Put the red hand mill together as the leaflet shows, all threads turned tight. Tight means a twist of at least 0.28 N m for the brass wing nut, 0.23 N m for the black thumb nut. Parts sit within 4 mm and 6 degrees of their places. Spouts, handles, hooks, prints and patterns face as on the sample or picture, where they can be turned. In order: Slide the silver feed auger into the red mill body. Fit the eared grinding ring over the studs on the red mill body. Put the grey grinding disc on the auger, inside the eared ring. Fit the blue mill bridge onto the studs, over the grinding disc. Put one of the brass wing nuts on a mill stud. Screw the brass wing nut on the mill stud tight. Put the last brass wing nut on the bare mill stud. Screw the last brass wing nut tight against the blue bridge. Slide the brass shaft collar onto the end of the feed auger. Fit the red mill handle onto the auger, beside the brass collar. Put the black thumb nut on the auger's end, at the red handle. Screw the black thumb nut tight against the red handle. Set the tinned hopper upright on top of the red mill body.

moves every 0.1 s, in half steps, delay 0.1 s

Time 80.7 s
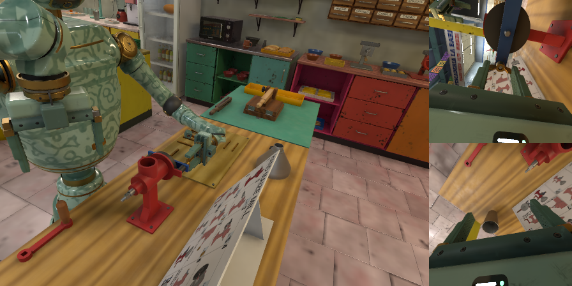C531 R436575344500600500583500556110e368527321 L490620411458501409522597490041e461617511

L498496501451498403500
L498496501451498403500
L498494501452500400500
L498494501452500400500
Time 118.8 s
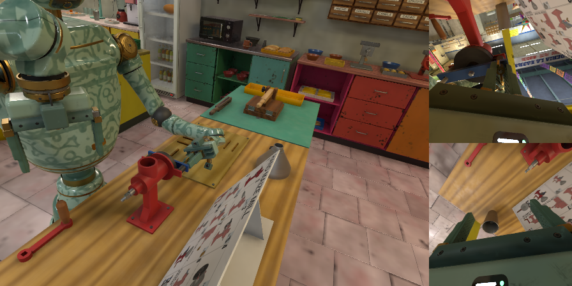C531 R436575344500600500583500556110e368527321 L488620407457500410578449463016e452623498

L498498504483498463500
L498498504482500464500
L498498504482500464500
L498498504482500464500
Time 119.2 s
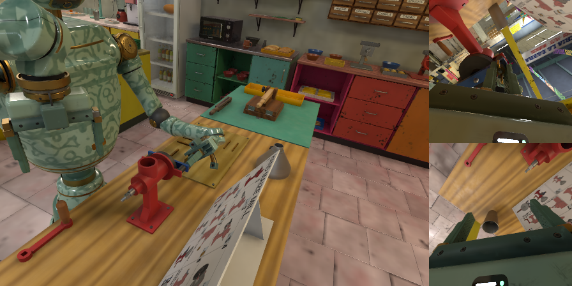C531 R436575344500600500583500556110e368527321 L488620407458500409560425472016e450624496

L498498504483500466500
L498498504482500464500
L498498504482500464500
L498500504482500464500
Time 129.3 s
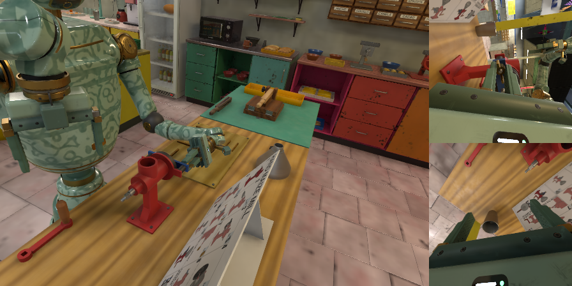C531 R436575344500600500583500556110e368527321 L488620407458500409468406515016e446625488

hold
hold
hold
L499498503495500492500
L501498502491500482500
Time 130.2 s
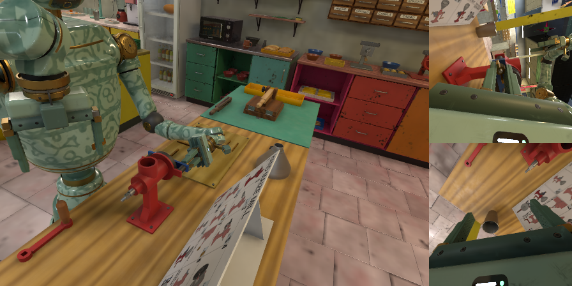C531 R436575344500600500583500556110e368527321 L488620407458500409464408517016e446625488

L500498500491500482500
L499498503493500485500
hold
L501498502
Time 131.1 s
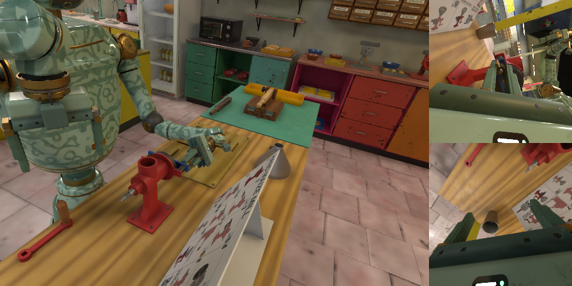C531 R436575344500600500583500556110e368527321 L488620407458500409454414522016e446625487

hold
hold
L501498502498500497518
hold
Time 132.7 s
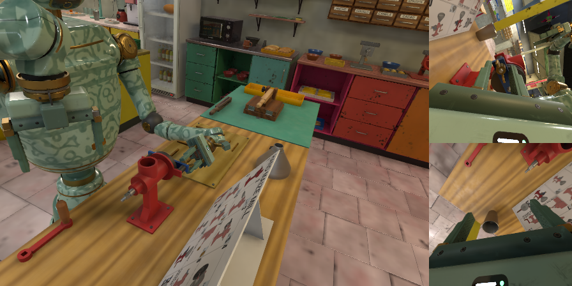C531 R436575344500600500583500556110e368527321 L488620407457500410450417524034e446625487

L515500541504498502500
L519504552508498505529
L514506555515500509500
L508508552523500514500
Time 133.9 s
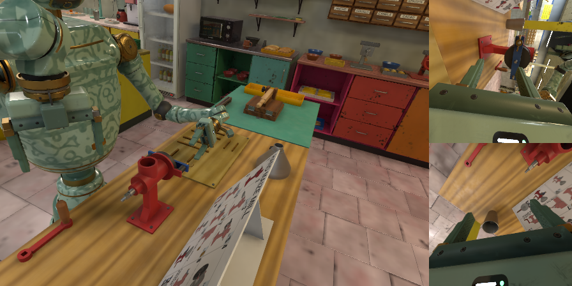C531 R436575344500600500583500556110e368527321 L493626438462534414475407474063e452622519

L501510549531490515500
L501510549530488514500
L501510549530486514500
L503510548529486515500
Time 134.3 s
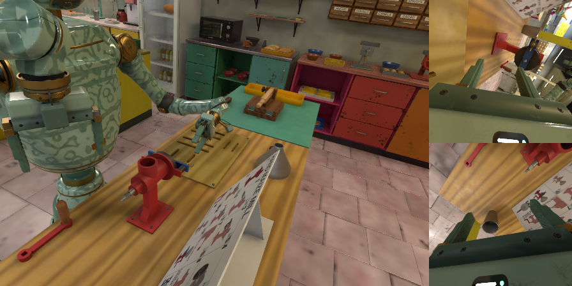C531 R436575344500600500583500556110e368527321 L494628449465549421489413451063e453617531

L504510550530484514500
L502510551529484512500
L502510551529482512500
L504510550529482512500
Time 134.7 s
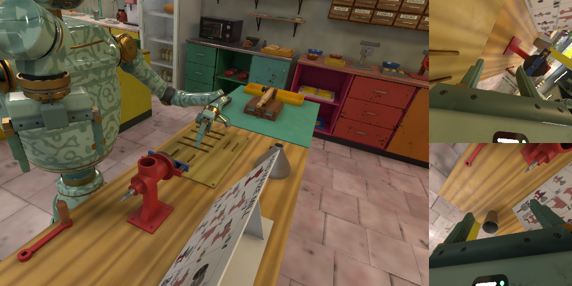C531 R436575344500600500583500556110e368527321 L495630460468563429505427432063e454610541

L504510550528480510500e498474534
L502510551527480509500
L502510551527480509500
L504508550527478509500
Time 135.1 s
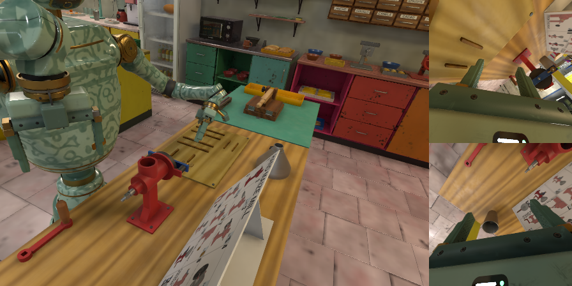C531 R436575344500600500583500556110e368527321 L496632472473575439522443420063e453604549

L504508550527476509500
L502510551526476507500
L502510551527476504500
L505508552527476504500
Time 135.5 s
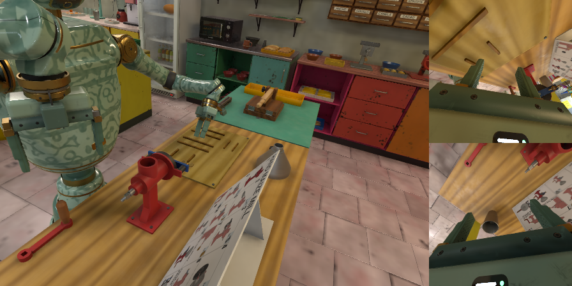C531 R436575344500600500583500556110e368527321 L496635483479585451540462417063e453596557

L503508553525474505500
L503508553525474503500e492470524
L503508553524474501500
L502506551524472501500
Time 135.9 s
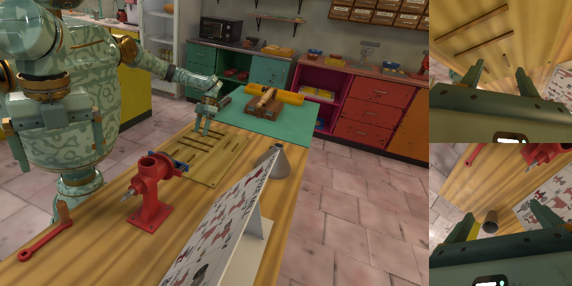C531 R436575344500600500583500556110e368527321 L497636494485593465557479420063e451589562

L503506553523472499500
L505508552522472497500
L503508553522472497500
L503506553522472497500
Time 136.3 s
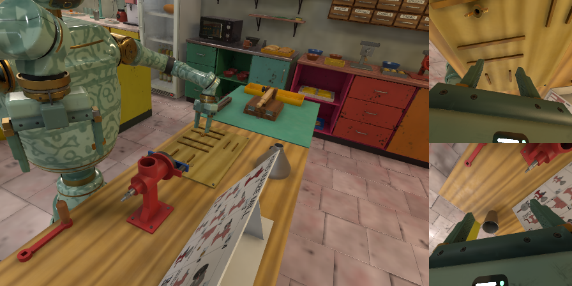C531 R436575344500600500583500556110e368527321 L498638506492598479573491432063e449580567

L502506551521472496500e493470514
L504506550520470494500
L504506550520472494500
L503504548519474492500
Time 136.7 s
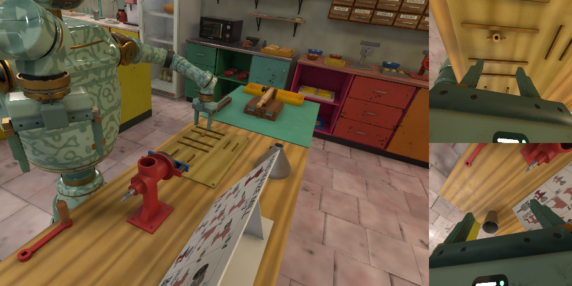C531 R436575344500600500583500556110e368527321 L499640517499600494586498449063e448573570

L502504537513480494500
L501502523509488496500
L500500512
hold
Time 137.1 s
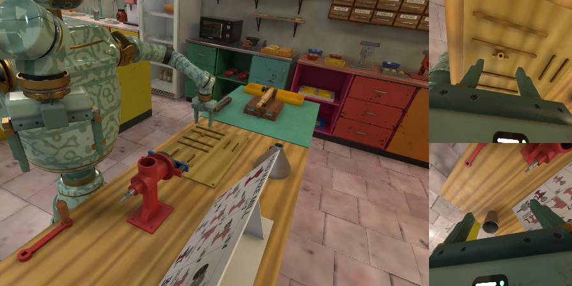C531 R436575344500600500583500556110e368527321 L500640524503600503592498461063e446571571

hold
L500508500498498501500
L500520500497498502500
L500534500496498505500
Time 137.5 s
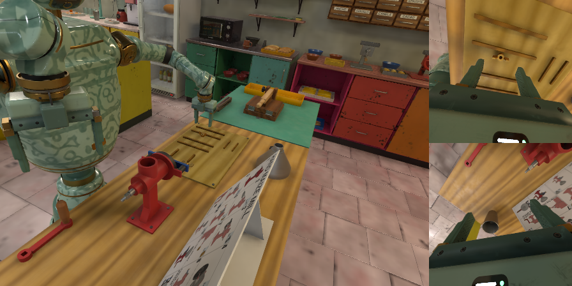C531 R436575344500600500583500556110e368527321 L500642524502600503592499461063e447572571

L503542501495498503500
L503542501497498502500
L500536500
L500524500
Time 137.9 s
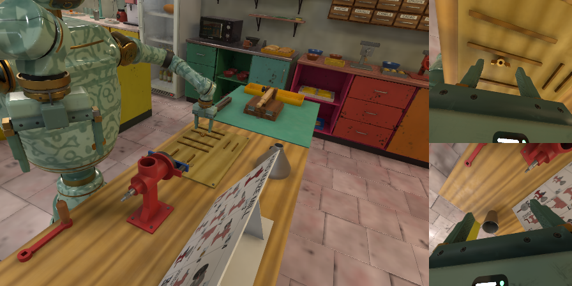C531 R436575344500600500583500556110e368527321 L500651525499600500593501463063e446579569

L500514500
hold
hold
L497500499500500500460
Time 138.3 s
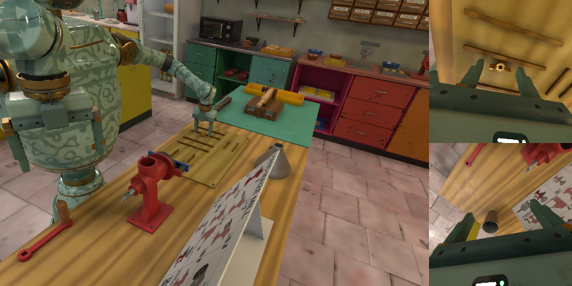C531 R436575344500600500583500556110e368527321 L500654525500600500593500463063e446581569

L497500499500500500460e496506501
L500498500500500500460
L500498500500500500490
L500500500500500500490
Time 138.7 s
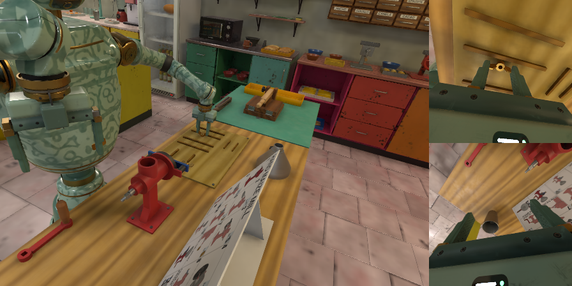C531 R436575344500600500583500556110e368527321 L500653525500600500593500463041e446581569

L500500500500500500490
hold
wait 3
L497492499
L497482499498498501500
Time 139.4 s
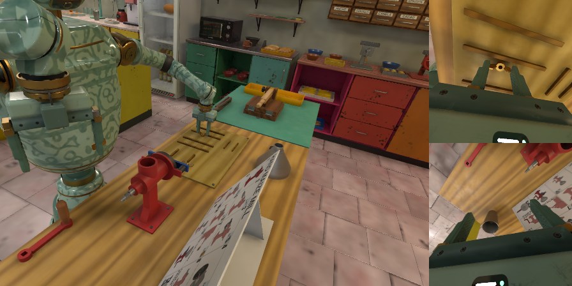C531 R436575344500600500583500556110e368527321 L500653525500600500593501463041e446581569

L498468497492492503500
L497456492487486506500
L491458479483482511500
L486466464478478514500
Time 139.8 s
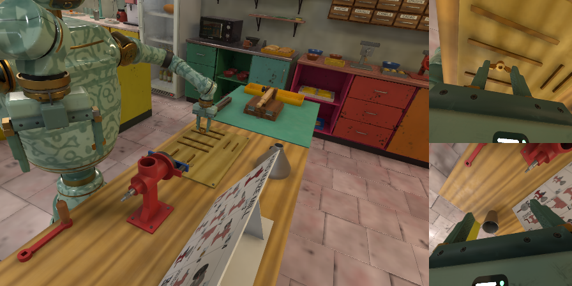C531 R436575344500600500583500556110e368527321 L500646523497600493595501470041e446574571

L482474450477474515500
L477482443478474517500e504508495
L477484439479476519500
L477486439479476519500
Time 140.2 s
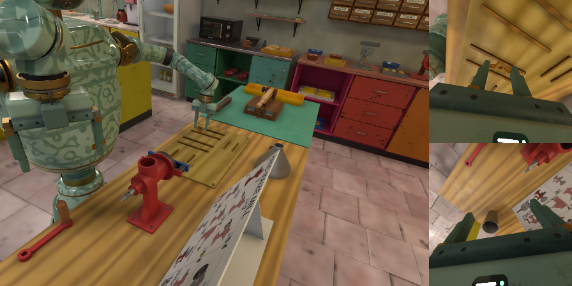C531 R436575344500600500583500556110e368527321 L495641512488596475599509488041e447574570

L478486440480476520500
L478486440480476520500
L479486438479478523500
L477484439479478523500
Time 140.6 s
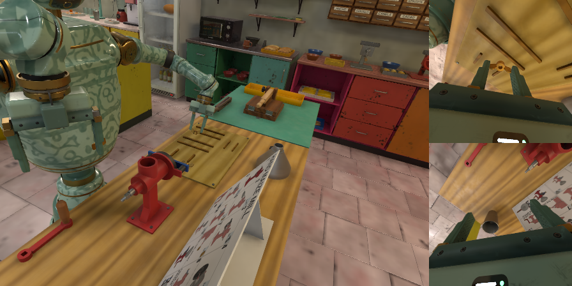C531 R436575344500600500583500556110e368527321 L491638498480589458597524504041e449578568

L478484440482478524500
L478484440482480524500e500536486
L478484440483480525500
L478484440482480528500
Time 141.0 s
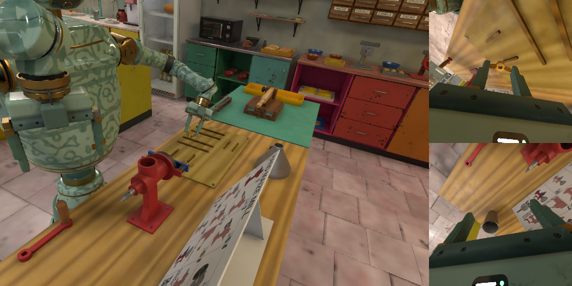C531 R436575344500600500583500556110e368527321 L486635485473577443590542514041e449585565

L478482440482482528500
L479482442482482528500
L479482442482484528500
L478482440484484530500
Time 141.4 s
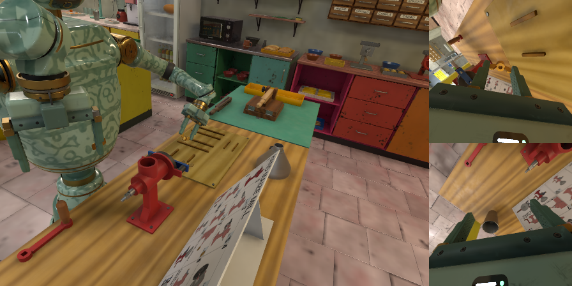C531 R436575344500600500583500556110e368527321 L481632471467562429576562520041e449592561

L479482442485486531500
L480482444485488531500
L478482445486488530500
L479482442486488533500
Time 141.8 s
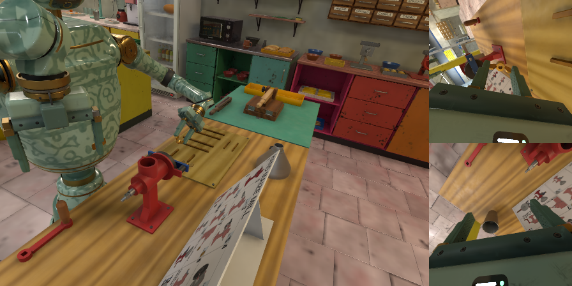C531 R436575344500600500583500556110e368527321 L477628458462545419556581518041e450600556

L479482442486490533500
L478482445486492533500
L478480445486492533500
L478482445486494533500
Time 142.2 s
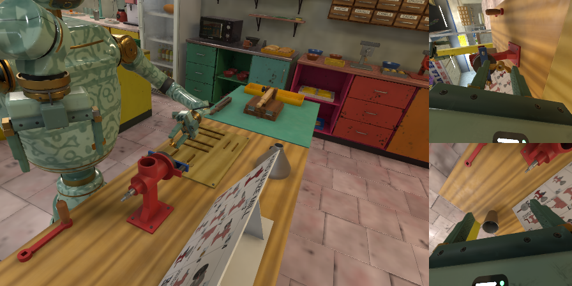C531 R436575344500600500583500556110e368527321 L472624446459526413533594512041e449608549

L480484447487496532500e490540459
L481484448488496529500
L480488451490496525500
L482492457493498522500
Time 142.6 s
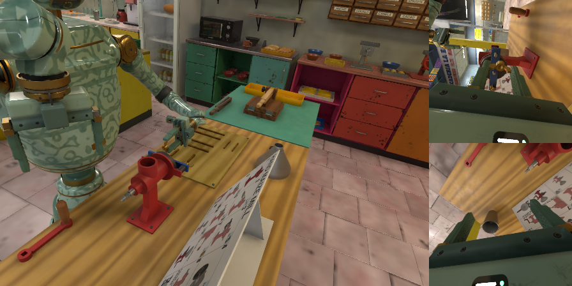C531 R436575344500600500583500556110e368527321 L467621433458507410509599504041e447616540

L485496469495500515500
L490498480497500509500
L495498492
hold
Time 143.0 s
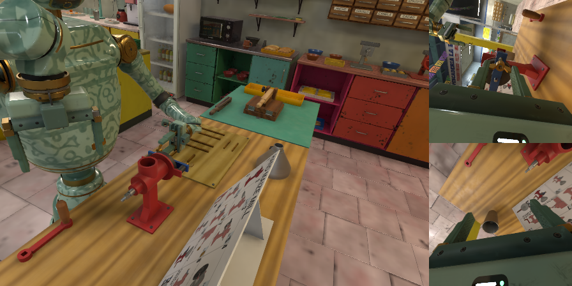C531 R436575344500600500583500556110e368527321 L465620427458500409499600500041e446618536

hold
hold
L498500501499500498500
L497500499498500497500
L496498498
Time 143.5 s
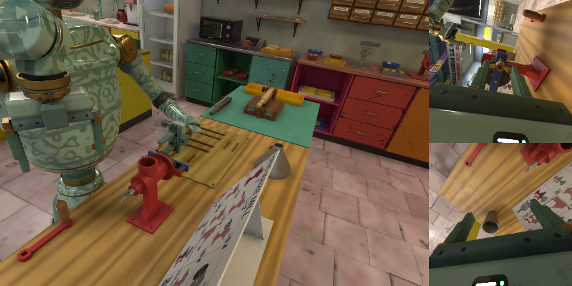C531 R436575344500600500583500556110e368527321 L464620427458500409500600500041e446619536

L494498494501498497500
L495498492
L495500492500500500500
L495498489
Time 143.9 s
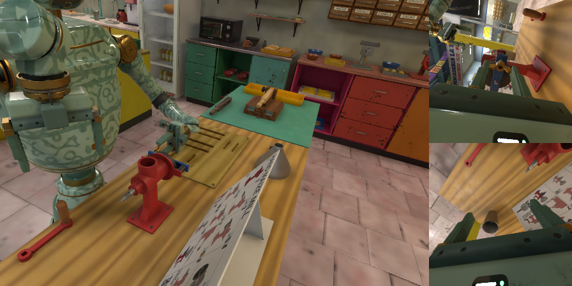C531 R436575344500600500583500556110e368527321 L463620426458500409501600500041e445619535

L495498489
L495498489
L496498491
L500498500
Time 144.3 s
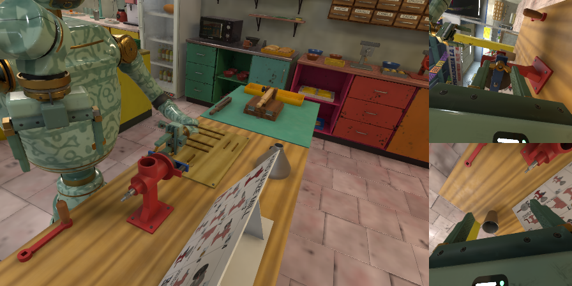C531 R436575344500600500583500556110e368527321 L463620424458500409501600500041e445620534

hold
hold
hold
hold
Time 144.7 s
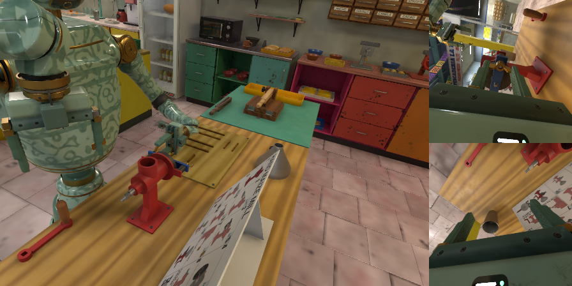C531 R436575344500600500583500556110e368527321 L463620424458500409501600500041e445620534

hold
L500498500480500458500
L500498500459500415500
L500498500453498402500
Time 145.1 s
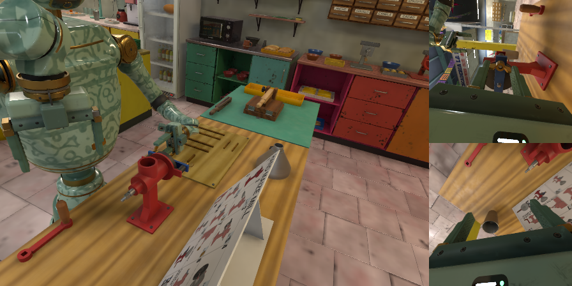C531 R436575344500600500583500556110e368527321 L463620424458500409532594485041e442622532

L500498500453498402500
L500496500453498399500
L500496500453498399500
L500496500452498400500
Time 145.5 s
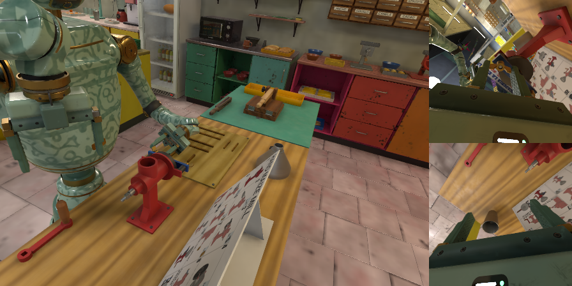C531 R436575344500600500583500556110e368527321 L463620424458501409584537461041e435627525

L500496500452498400500
L500496500453498402500e464520456
L498496501456498407500
L498496501473498444500
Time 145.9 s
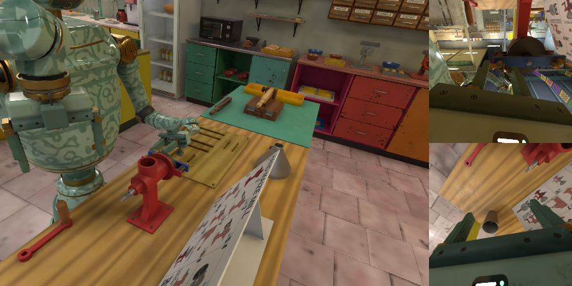C531 R436575344500600500583500556110e368527321 L463620424458501409582457461041e428631516

L498496501488498482500
hold
hold
L498498501500500500500
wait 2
